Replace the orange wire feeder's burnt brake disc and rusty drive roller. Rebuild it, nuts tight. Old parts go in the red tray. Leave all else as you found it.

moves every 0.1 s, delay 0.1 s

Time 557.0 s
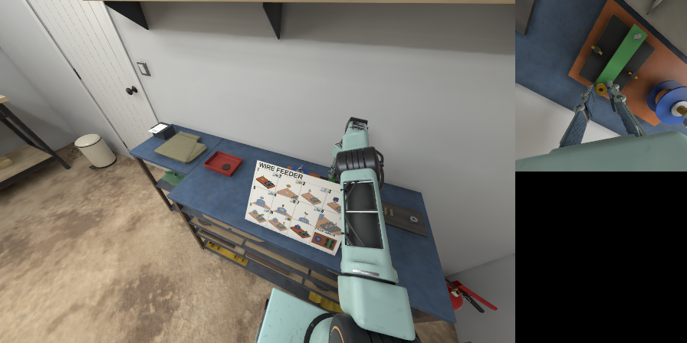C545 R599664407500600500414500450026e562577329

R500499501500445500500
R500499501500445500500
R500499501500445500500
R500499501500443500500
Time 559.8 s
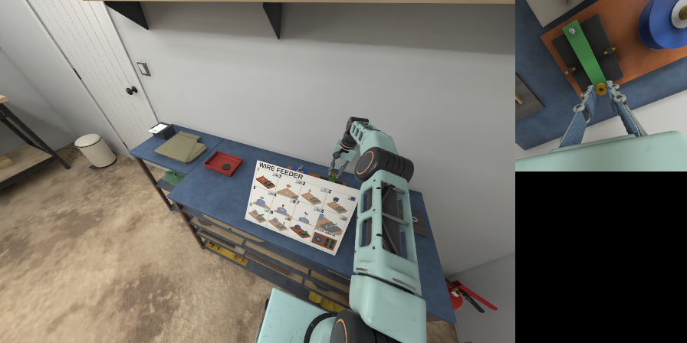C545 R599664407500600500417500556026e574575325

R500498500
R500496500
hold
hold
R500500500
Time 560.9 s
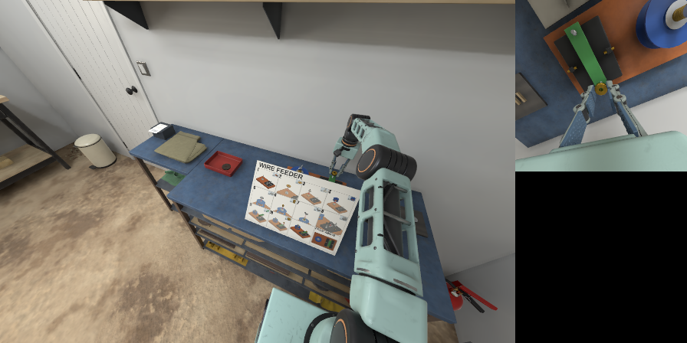C545 R599659407500600500418500557026e574572324

R520490469500526500500
R525503461499534500500
R527511457499537501500
R527512457500537501500
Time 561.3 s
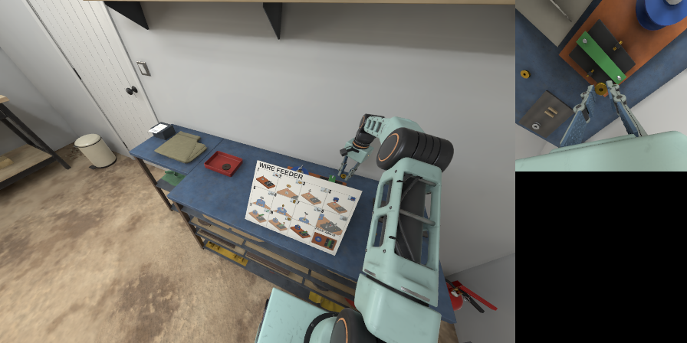C545 R608656392500600500452500588026e578553315

R527512457500537500500
R527511458499537500500
R527511458499537500500
R527512458499537500500
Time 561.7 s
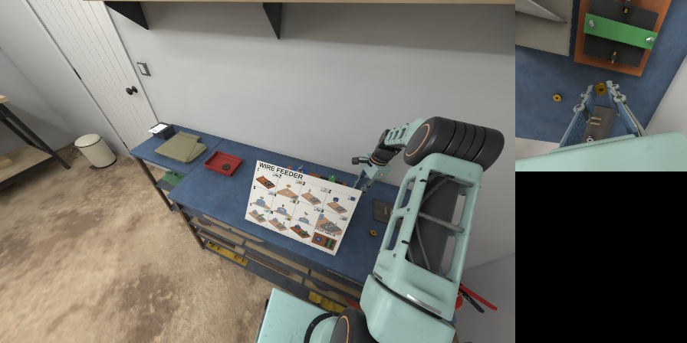C545 R620662373500600500507500600026e582545308

R527511458500537500500
R527512457500537501500e506495491
R528512457500537501500e507497493
R527512458499537500500e509499493
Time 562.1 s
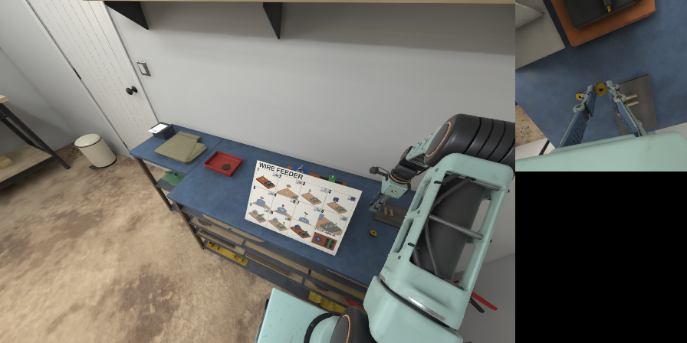C545 R631666357500600500555500584026e584543305

R527513458499537500500e510501493
R526515459499535500500
R520521470500526500500
R513529479500518499500
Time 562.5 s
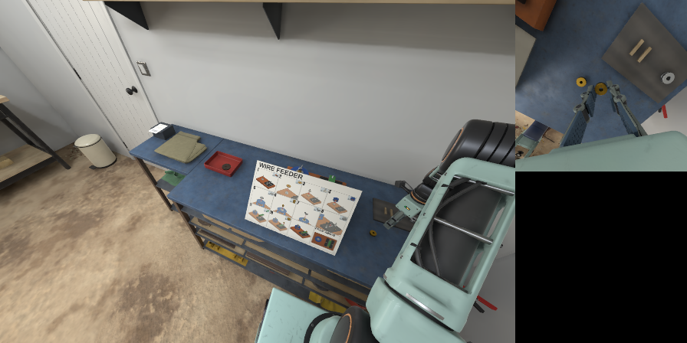C545 R643672339499600500591501542026e589544302

R506528489499509499500
R502521497
R500513500
R500509500500500500500
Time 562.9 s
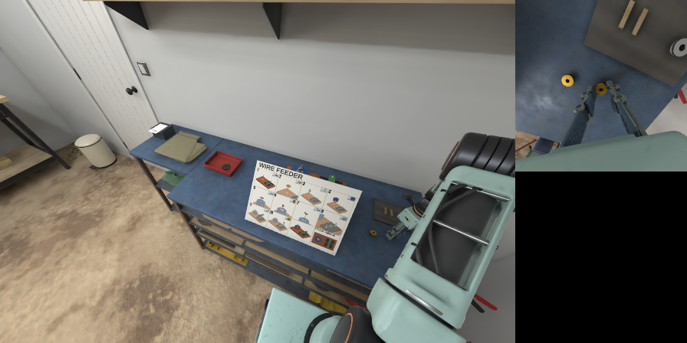C545 R647684333500600499596500526026e594551303

hold
hold
hold
R500501500500500500522
hold
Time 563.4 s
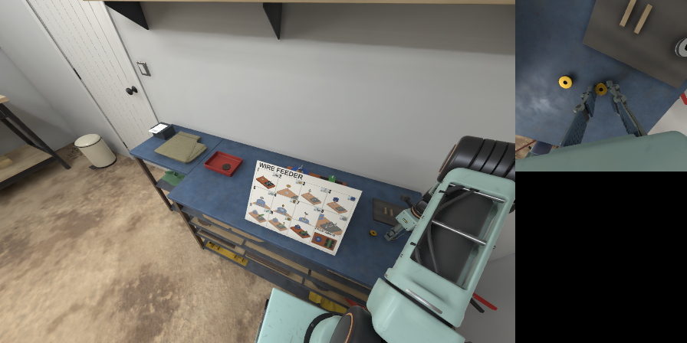C545 R647685333500600499597500526026e595552303

hold
hold
hold
hold
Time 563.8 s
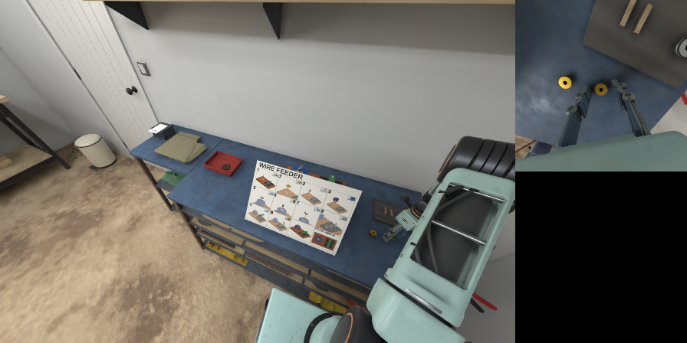C545 R647685333500600499597500526048e595552303

R500497500
R500491500
R498480502500501500500
R495469505500502500500
